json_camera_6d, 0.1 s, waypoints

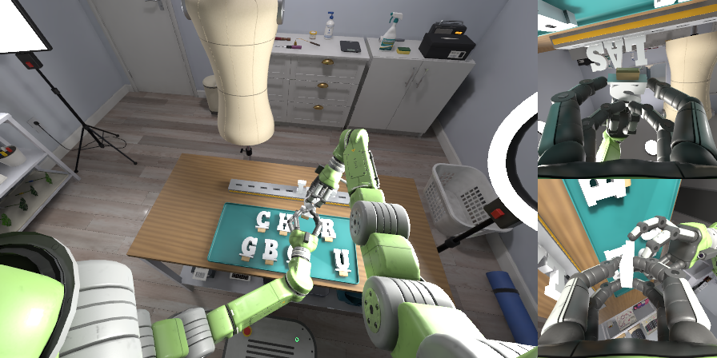R 162 79 794, -43 78 46, -19 42 -89, 9, tips 18 -12 146, 18 13 145, -18 12 146, -18 -13 145. L 143 130 795, 25 -70 67, -95 -31 2, 54, tips 18 34 147, 18 -36 147, -18 -10 142, -18 10 142. Base. Camera 837, 0 -61 -79
{"right": {"position": [0.162, 0.079, 0.794], "rotation": [0.885, 0.464, 0.033, -0.186, 0.418, -0.889], "gripper": 0.009, "thumb": [0.018, -0.012, 0.146], "index": [0.018, 0.013, 0.145], "middle": [-0.018, 0.012, 0.146], "ring": [-0.018, -0.013, 0.145]}, "left": {"position": [0.143, 0.130, 0.795], "rotation": [-0.193, 0.639, 0.745, -0.949, -0.314, 0.023], "gripper": 0.054, "thumb": [0.018, 0.034, 0.147], "index": [0.018, -0.036, 0.147], "middle": [-0.018, -0.010, 0.142], "ring": [-0.018, 0.010, 0.142]}, "base": [0.000, 0.000, 0.000]}

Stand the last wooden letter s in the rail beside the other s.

{"right": {"position": [0.171, 0.069, 0.802], "rotation": [0.887, 0.460, 0.028, -0.191, 0.422, -0.886], "gripper": 0.000, "thumb": [0.018, 0.021, 0.125], "index": [0.018, -0.031, 0.113], "middle": [-0.018, -0.032, 0.113], "ring": [-0.018, 0.029, 0.115]}, "left": {"position": [0.140, 0.132, 0.793], "rotation": [-0.194, 0.659, 0.727, -0.949, -0.313, 0.031], "gripper": 0.074, "thumb": [0.018, 0.045, 0.147], "index": [0.018, -0.045, 0.147], "middle": [-0.018, -0.035, 0.146], "ring": [-0.018, 0.035, 0.146]}, "base": [0.001, 0.001, 0.000]}
